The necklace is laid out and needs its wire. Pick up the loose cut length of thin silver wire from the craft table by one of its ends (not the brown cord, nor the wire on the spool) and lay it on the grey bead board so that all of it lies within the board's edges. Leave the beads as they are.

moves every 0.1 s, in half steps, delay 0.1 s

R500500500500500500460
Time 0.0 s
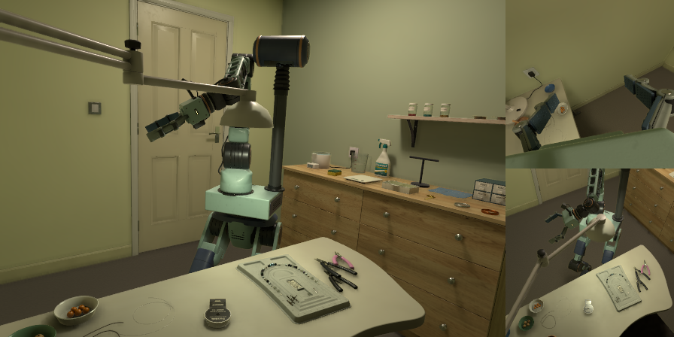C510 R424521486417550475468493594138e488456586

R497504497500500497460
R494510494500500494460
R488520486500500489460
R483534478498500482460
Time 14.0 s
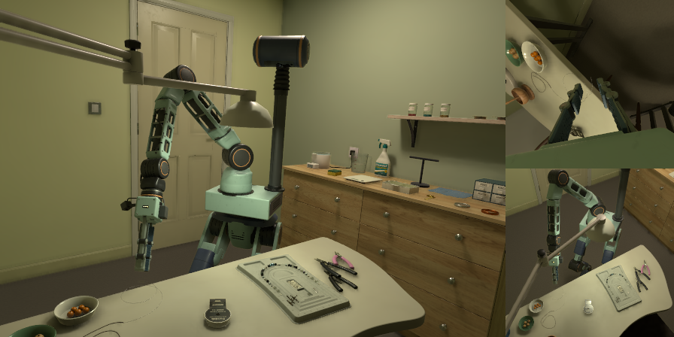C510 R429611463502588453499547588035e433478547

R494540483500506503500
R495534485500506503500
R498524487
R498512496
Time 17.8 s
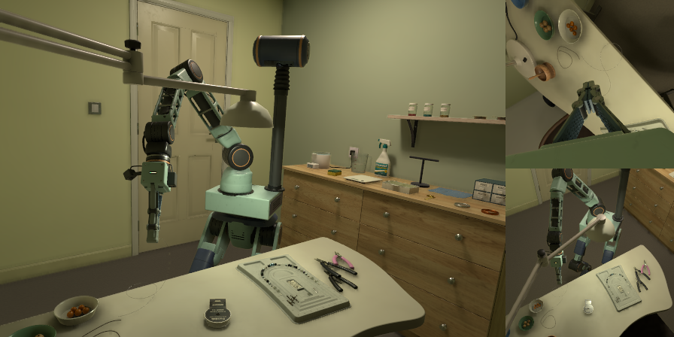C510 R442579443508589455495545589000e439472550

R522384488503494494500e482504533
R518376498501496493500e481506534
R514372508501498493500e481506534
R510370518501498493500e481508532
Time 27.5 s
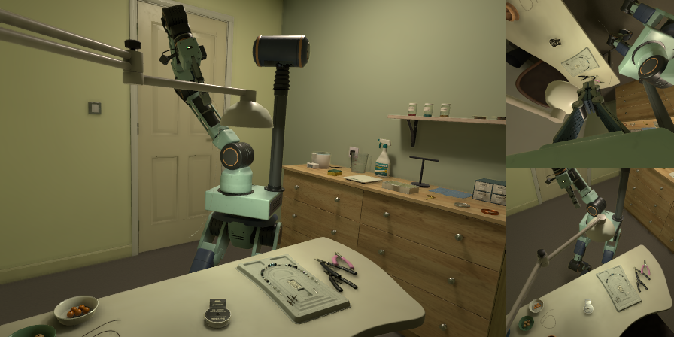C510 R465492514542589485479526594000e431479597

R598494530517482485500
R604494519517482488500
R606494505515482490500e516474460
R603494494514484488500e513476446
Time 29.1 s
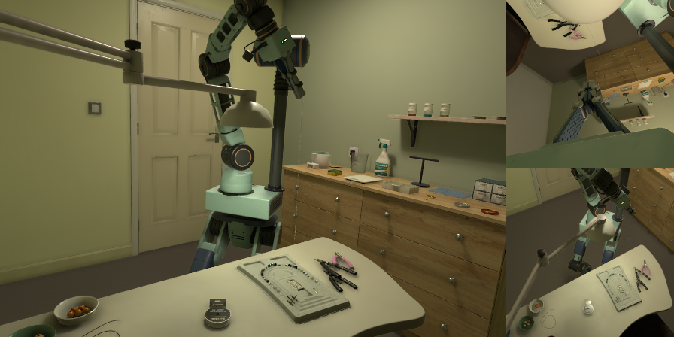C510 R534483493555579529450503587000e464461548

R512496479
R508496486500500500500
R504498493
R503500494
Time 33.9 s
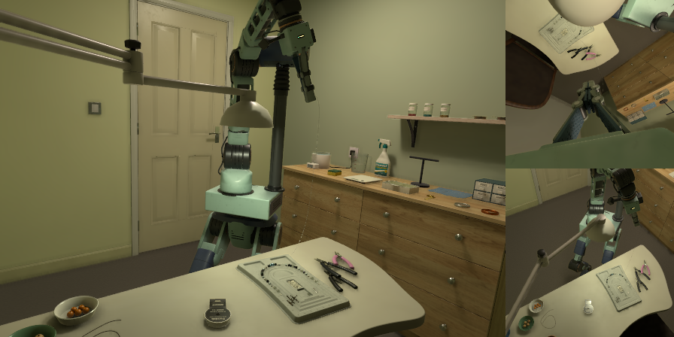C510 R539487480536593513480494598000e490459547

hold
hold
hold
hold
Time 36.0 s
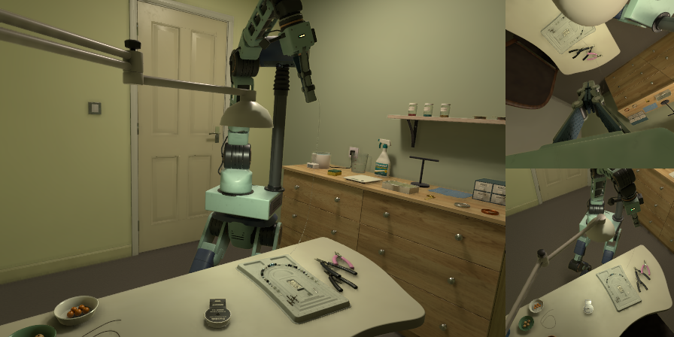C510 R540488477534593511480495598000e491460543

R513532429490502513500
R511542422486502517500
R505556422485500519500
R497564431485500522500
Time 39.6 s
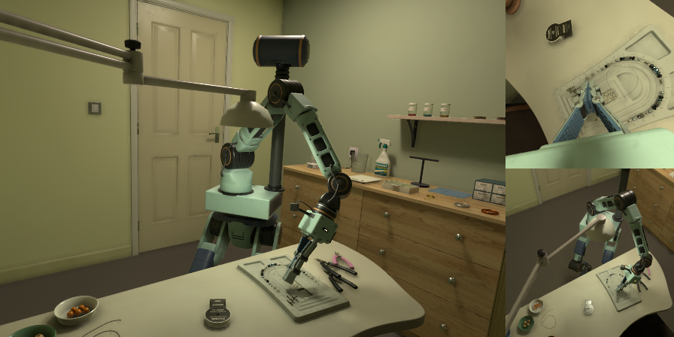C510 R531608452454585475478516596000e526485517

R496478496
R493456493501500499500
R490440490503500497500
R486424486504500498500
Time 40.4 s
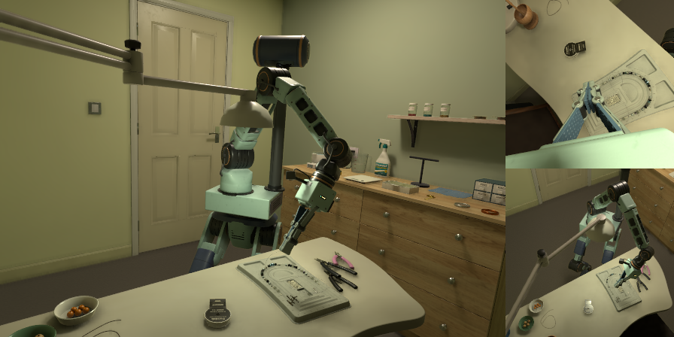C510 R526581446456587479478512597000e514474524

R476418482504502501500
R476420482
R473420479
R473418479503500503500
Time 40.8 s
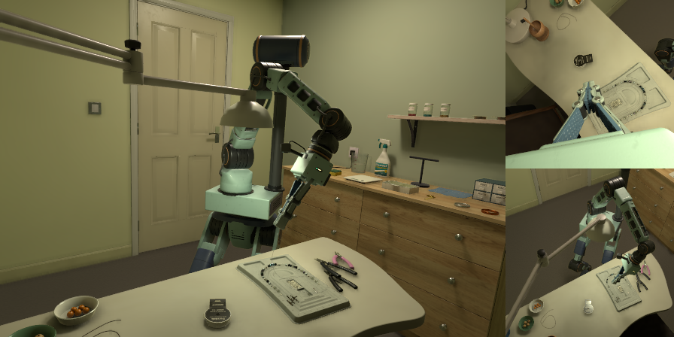C510 R521565443455587481479510597000e510472526

R468422478502502504500
R466426475500502506500
R457430475502502507500
R448448473497504511500
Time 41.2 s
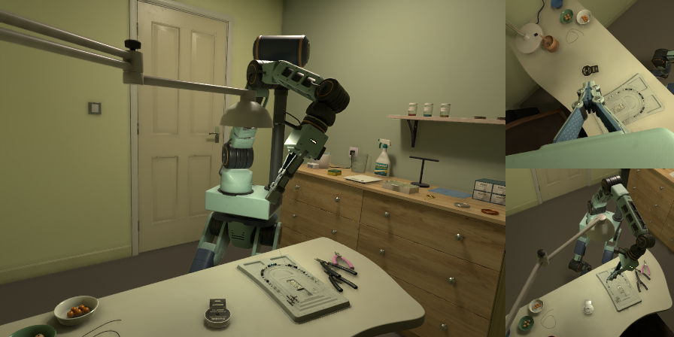C510 R513546437452586483480508598000e507470526

R446476473495506514500
R466524487492506514500
R490568502492506511500
R512586514493504510500
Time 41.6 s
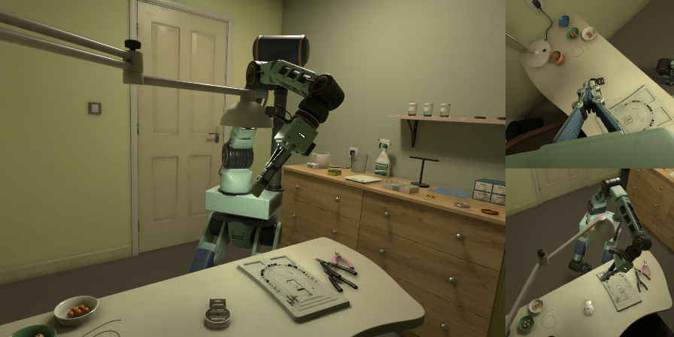C510 R505547434445581481483511598000e507471525

R520586517494502506500
R526584519494504503500
R529584522494504500500
R532582522496502499500
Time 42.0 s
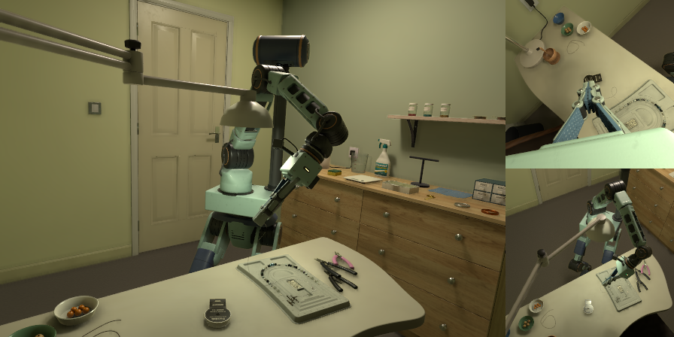C510 R510568438441578479486515598000e513475522

R532576522496502499500
R536578523496504499500
R536578523
R536576523499502499500
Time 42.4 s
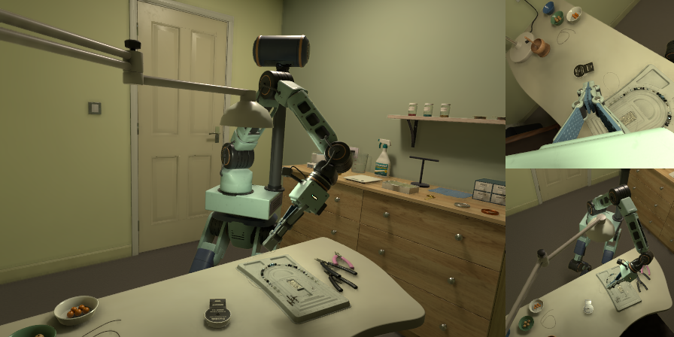C510 R518585443440577478488518598000e520481519

R539576523497504497500
R539574523497504497500
R536566523497502497500
R529554519497502497500
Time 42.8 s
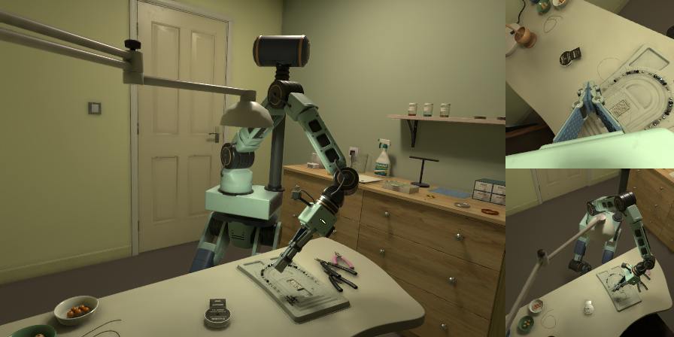C510 R526601449440577478490521597000e528488516

R523540514
R514526508
R513518507500500497500
R507510504
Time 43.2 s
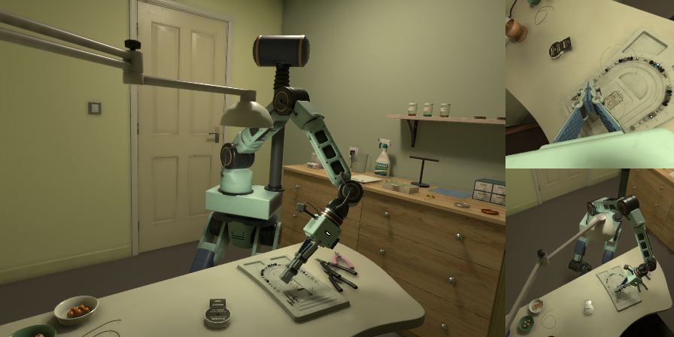C510 R529608451441578477491522597000e531492515

hold
R500500500
hold
hold
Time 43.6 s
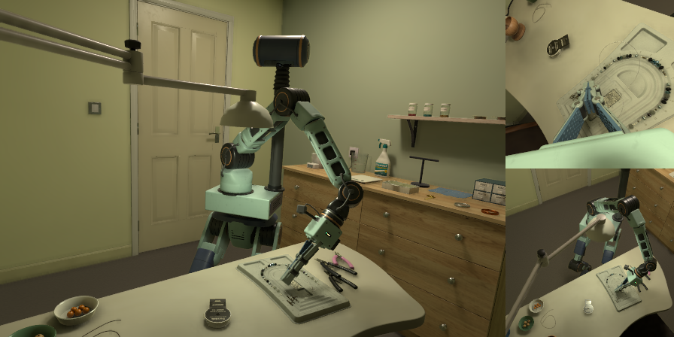C510 R530609451441578477491522597000e531492515

hold
hold
R504500496
R510500490499500501500
R518500481
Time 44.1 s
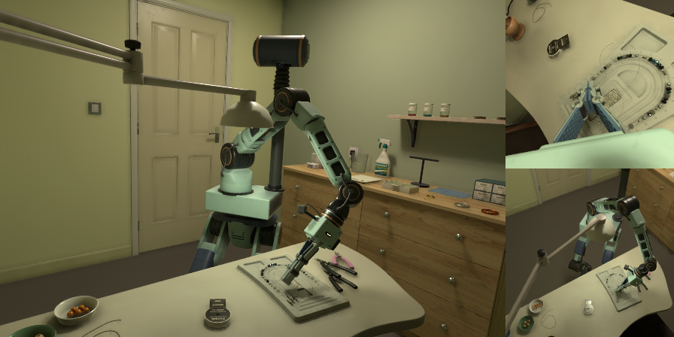C510 R530609450441578477491522597000e532493514

R524500475497500500500
R519500480
R514500488
R506500494
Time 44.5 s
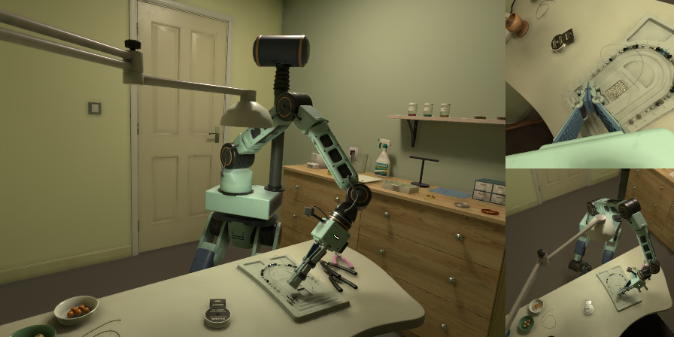C510 R535608446441577477491523597000e533496513

hold
R500500500
hold
hold
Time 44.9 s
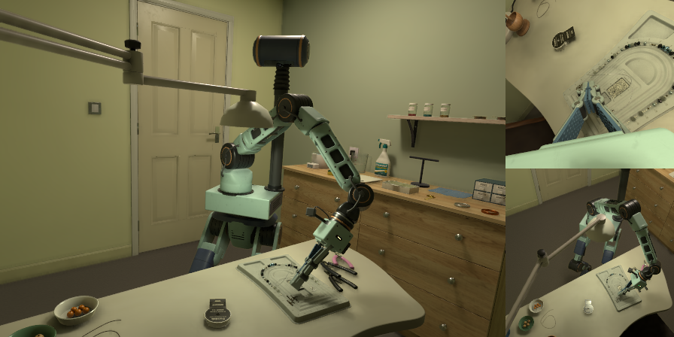C510 R535609446441577476491523597000e534496513

hold
hold
hold
R500500500500500500515
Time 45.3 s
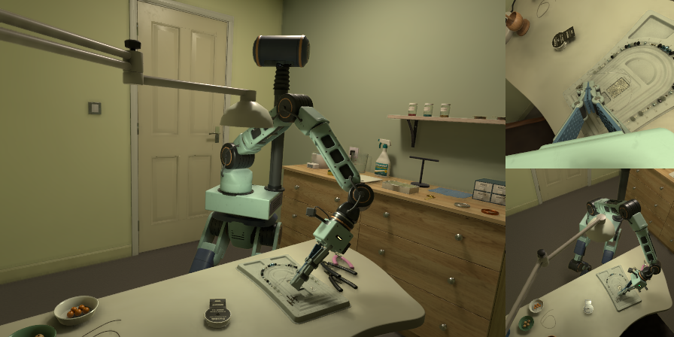C510 R535609446441577476491523597000e534496513

hold
hold
hold
R500500500500500500503
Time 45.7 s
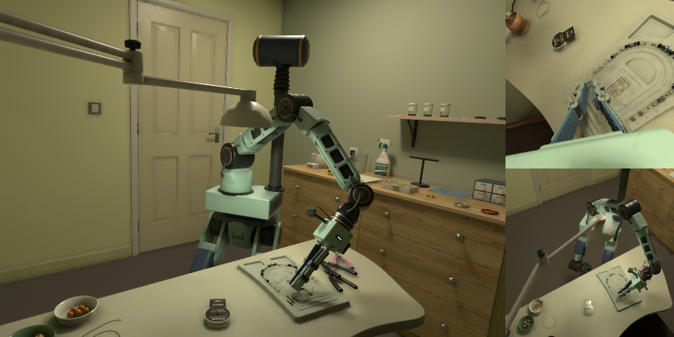C510 R535609446441577476491523597015e534496513

R501496501
R504492501499500501507
R510482504
R517472505500500500515
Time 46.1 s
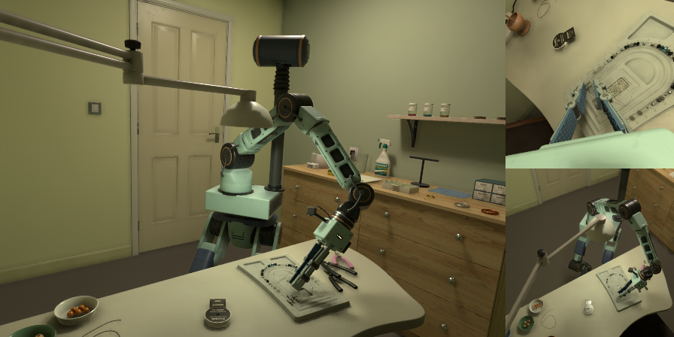C510 R536608446441577476491523597024e534496513

R524460509
R530450512500500500520
R534444513
R533444512500500500515
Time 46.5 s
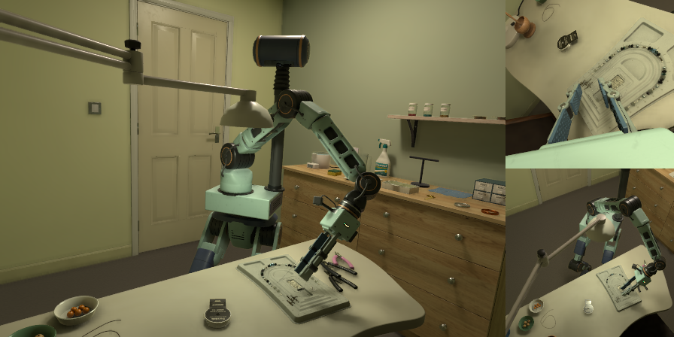C510 R542598449441577476491524597050e534491517

R529452511
R524462509501500501505
R517474505
R509484503
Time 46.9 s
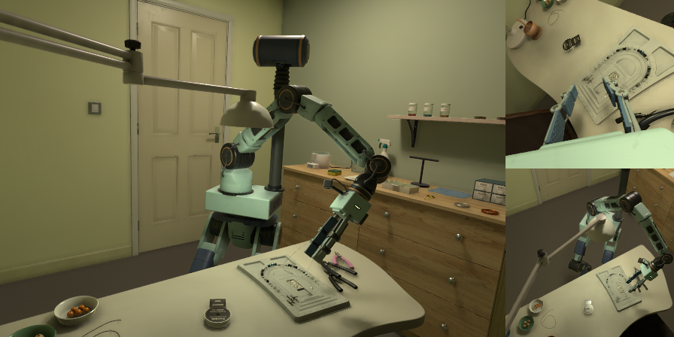C510 R547588451441577476491523597062e534489520

R504492501
hold
hold
hold
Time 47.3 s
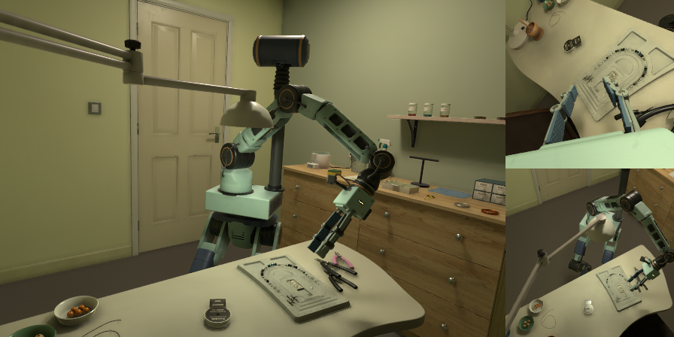C510 R549586451441577476491523597062e534489520

hold
hold
hold
hold
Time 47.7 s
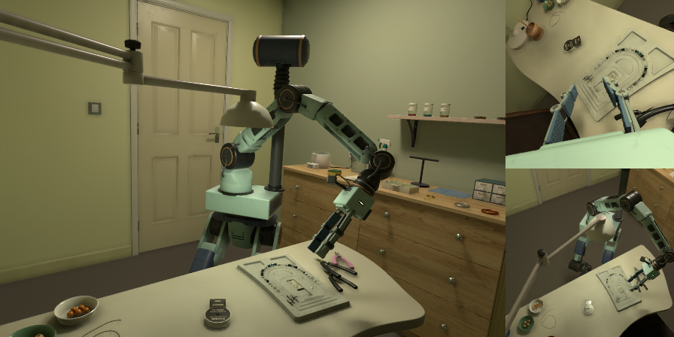C510 R549586451441577476491523597062e534489520

hold
hold
hold
hold
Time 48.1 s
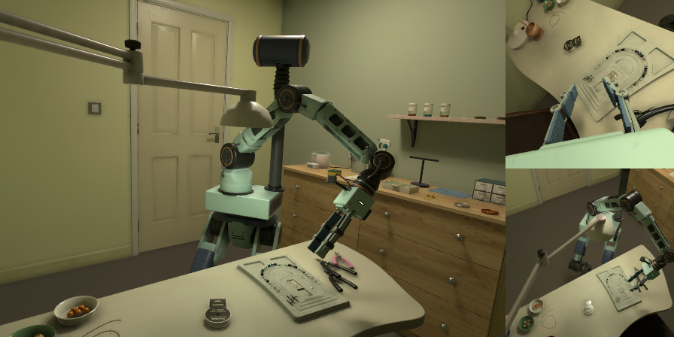C510 R549586451441577476491523597062e534489520

done
